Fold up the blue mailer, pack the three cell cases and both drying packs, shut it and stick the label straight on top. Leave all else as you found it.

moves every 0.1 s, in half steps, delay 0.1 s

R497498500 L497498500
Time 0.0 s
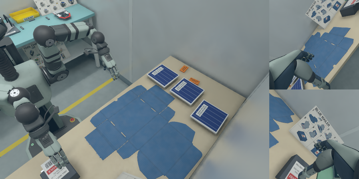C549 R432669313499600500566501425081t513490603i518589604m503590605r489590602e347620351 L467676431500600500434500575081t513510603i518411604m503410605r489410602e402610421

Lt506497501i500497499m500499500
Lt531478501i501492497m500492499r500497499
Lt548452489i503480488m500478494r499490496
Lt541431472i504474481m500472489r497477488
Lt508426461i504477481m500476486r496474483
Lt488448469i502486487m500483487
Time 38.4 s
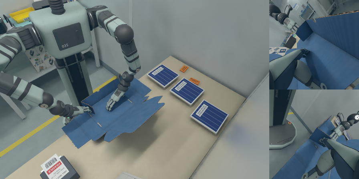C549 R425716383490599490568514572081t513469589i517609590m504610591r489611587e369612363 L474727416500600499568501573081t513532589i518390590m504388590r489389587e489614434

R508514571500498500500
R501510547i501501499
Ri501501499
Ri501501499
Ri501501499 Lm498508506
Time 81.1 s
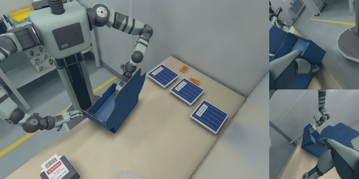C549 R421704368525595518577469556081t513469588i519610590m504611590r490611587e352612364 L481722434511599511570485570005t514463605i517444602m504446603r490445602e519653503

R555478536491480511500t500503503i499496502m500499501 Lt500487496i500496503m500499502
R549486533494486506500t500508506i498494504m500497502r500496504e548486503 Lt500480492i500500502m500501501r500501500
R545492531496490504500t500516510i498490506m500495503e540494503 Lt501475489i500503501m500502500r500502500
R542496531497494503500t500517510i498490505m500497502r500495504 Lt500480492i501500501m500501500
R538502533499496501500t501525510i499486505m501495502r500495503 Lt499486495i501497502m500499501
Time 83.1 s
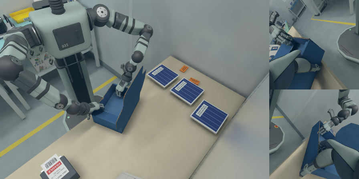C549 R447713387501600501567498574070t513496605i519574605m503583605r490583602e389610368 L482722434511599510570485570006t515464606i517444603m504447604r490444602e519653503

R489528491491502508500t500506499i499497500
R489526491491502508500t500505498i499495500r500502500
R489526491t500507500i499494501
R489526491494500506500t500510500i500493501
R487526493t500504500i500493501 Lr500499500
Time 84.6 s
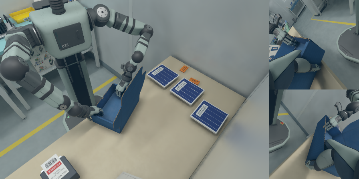C549 R444719384494600495567508574044t513520604i517573605m504581605r490582602e393611369 L482722434511599510570485570006t515464606i517444603m504446604r490442602e519653503

Rm500498500r500498500
Ri500493500m500498500
R490506496500502497500r500498500
R492504494510502490500t500502500i500492500
R490502493517500483500r500498501
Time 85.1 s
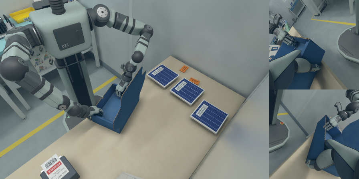C549 R444719385494600495568508573040t513522604i517572605m504578605r490580602e392611369 L482722434511599510570485570006t515464606i517444603m504446604r490442602e519653503

R490500493520500480500t500503499m500499500r500498501
R492500494521500479500t499505499i500493500m500498500
R494500494521500479500t499506499i500493500
R494500494516500482500t498507498i500492499m500498499
R493500496509500489500t499508498i500491499m500498500
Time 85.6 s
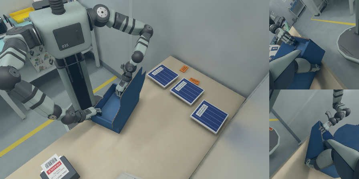C549 R444718385511598514567482572036t515524604i517568605m504576605r490578603e383619364 L481722434511599510570485570006t515464606i517444603m504446604r490442602e519653503

Rt498509498i500490499m500497500
R496502496501498496500t498510497r500499500
Rt498512497i500490499m500497500
Rt498513496i501490499m500497500
Rt498514496i501489499r500499500
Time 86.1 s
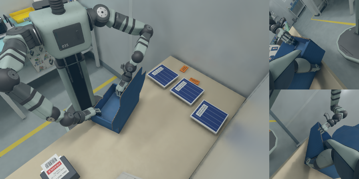C549 R444718385514598517567479572030t516525603i517564605m504572605r490577603e381621364 L481722434511599510570485570006t515464606i517444603m504446604r490442602e519653503

R496500496499500499500t498515495i501489498m500497499
R497502497493500504500t498517494i500489498m500497499r500498500e499492501
R496504499487500507500t498518494i500488498m500497500
R497504500486498508500
R499504501487498510500t497518493i500488497m500497500r500498500
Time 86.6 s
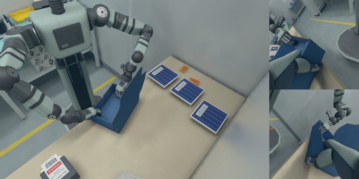C549 R443719384508599510568487572022t517529603i517561605m504568605r490575603e382619364 L481722434511599510570485570006t515464606i517444603m504446604r490442602e519653503

R499506501486498511500t497519492i500487497m500497499r500498500
R499508501486498511500t498511496i500492499m500499500r500499500
R499508501484500513500t500501499i500499500m500501500r500501500
R499510501483500514500t500499500i501500500
R497512500483500514500m500502500r500502500
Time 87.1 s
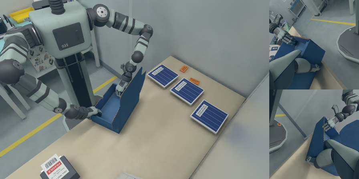C549 R443719384498600498568503573022t518529603i516561605m504567605r490574603e389613367 L481722434511599510570485570006t514464606i517444603m504446604r490442602e519653503

R496510499487500513500t499500500i500501500r500502500
Rt499499500m500502500r500502500
R496508499497500503500t496504499i501496500m500497500r500498499
Rt497517493i501487498m500493499r500494499
Rt500528485i500480495m500489498r500491500
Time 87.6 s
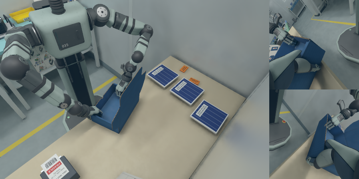C549 R443719384492599491567512573024t517529603i517562605m504568605r490574602e394610369 L481722434511599510570485570006t514464606i517444603m504446604r490442602e519653503

Rt500528485i500480495r500490500
R496506496501500499500i500480494m500490498r500487499
R494504494510500490500t498523487m500490498r500494499
R493502493520500483500t496519490i501480494m500490498r500494499
R492498491523500480500r500494499
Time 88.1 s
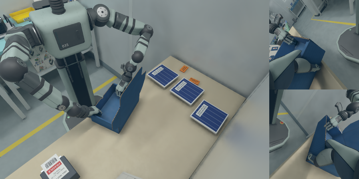C549 R443720384497600497568505573009t521539599i516558604m504563604r490566602e392612368 L482722434511599510570485570006t514464606i517444603m504446604r490442602e519653503

R493496490523500478500
R493494490523500475500t495518490i501480493m500491498r500494499
R493494490520500478500
hold
R496496493503500492500t493518490i501481493m500492497r500494499
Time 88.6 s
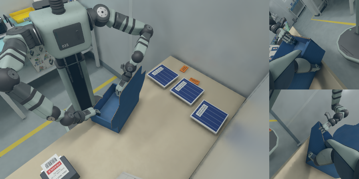C549 R443719385513598516567480571003t522542599i516555604m504559604r490564602e381621364 L481722434511599510570485570006t514463606i517444603m504446604r490442602e519653503

hold
hold
hold
R499498493491500503500
R500500494482500513500t491516491i501483494m500493498
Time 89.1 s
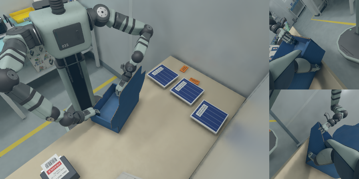C549 R443719385513598516567480571002t522542599i516554604m504559604r490563602e381622364 L481722434511599510570485570006t514463606i517443603m504446604r490442602e519653503

R499502496477500517500t490512494i501486495m500495498r501496499
R499504496474500520500t496507497i501490497m500496499r500497500
R500506497474500522500t497503499i500496499m500498500r500499500
R497508497476500521500t500501499i500499500m500499500r499500500
R496508496483500514500t499501499i500500499r500501500
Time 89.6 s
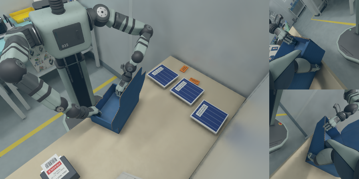C549 R443719384496600495568506573007t523539601i516556605m504560605r490563602e391612368 L481722434511599510570485570006t514463606i517443603m504446604r490442602e519653503

Ri501500500m500499500
Rt491501500i502494499m500497499r500499500
Rt492513494i502486496m500492498r500497500
Rt495522487i501480493m500489497r500495499
Rm500489497r500495499
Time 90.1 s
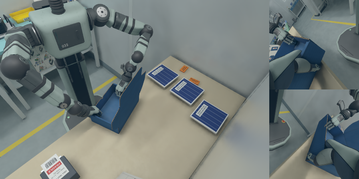C549 R443719384493599491567512573007t522539600i516557604m504562604r490564602e394610369 L481722434511599510570485570006t514463605i517443603m504446604r490442602e519653503

R494506494504500499500r500495499
R493504493513500490500t495518490m500489497e469526483
R493502493519500485500r500495500
R492498491521500482500t495518489r500496500
R492496491523498478500
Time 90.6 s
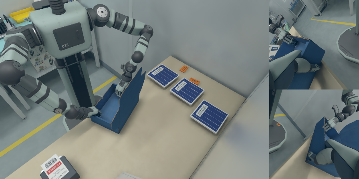C549 R443719384502600502568497573001t523543599i516554604m504559604r490562602e388614366 L481722434511599510570485570006t514463605i517443603m504446604r490442602e519653503

R492494491523498478500t495517489i501482493r500495499
R494494491519500482500
R494496491510500487500
hold
hold
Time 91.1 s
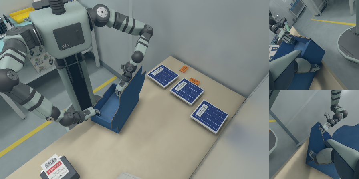C549 R443719385514598516567479571000t524546597i516552604m504556604r489561602e381622363 L481722434511599510570486570006t514463605i517443603m504445604r490442602e519653503

R496502490t493513493i501485495r500496499 Lt499496498
R496508490t492509496i501488496m500495499r500497500
R494514491t491506498i502490497m500496499
R496518493t491504498i502491497
R494526494t491503499i501491498m500497499 Lt499491498i501495502m500499501
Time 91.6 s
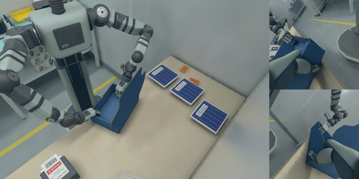C549 R443720385514597517567478571000t525545598i516553604m504556604r489561602e381623364 L481722434511599510570485570006t514463605i517443603m504445604r490442602e519653503

R493532493t490502500i501492498 Lt500484494i500499501m500501500r500501500
R493534493t490501501i501493499 Lt501477490i500503500m500503499r500502500
Rt490500501i501494499m500498500 Lt500482493i500501501m500501500
Lt500487495i501499502
Rt489500501 Lt499489496i501498502m500500501
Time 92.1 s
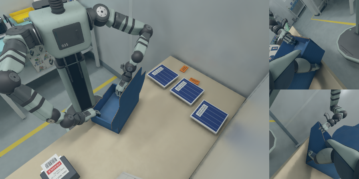C549 R444721385516597518566476571000t525545599i516552604m504556604r489560602e381625364 L481722434511599510570485570004t514461605i517442603m504445604r490444602e519653503

Lt499490496i501497502m500499501
Lt499491497
Ri501495499 Lt499492497i501496502
R490534493 Lt499493497m500498501
R490538493t489499501
Rr500498500 Lt499494498i501495503
hold
Lt500488496i501498502m500500501
Lt500481492i501501501m500502500r500502500
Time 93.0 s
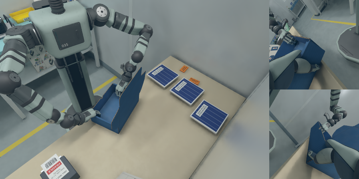C549 R444721385516597518566476571000t526545599i517552604m504556604r489560602e381626364 L481722434511599510570485570005t514462605i517443603m504445604r490444602e519653503

Lt500485494i501499501m500501500r500501500
Lt499488496i501498502m500500501
R490536493 Lt499491497i501497502m500499501
R490540493 Lt499492497i501496502
R490544493 Lt499493497
Lt499494498i501495502m500498501r500499500
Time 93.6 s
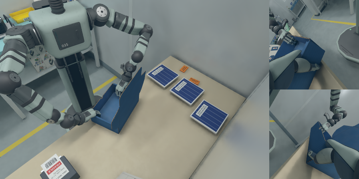C549 R444721385516597518566475571000t526545599i517552604m504556604r489560602e381626364 L481722434511599510570485570005t514461605i517442603m504445604r490445602e519653503

Lt499495498
hold
hold
R490524493t491497502
R493506493t489490504i501498500r500496500
R494496491t488481506i501503501m499500501r500497500 Lt499489496i501497502m500499501r500501500
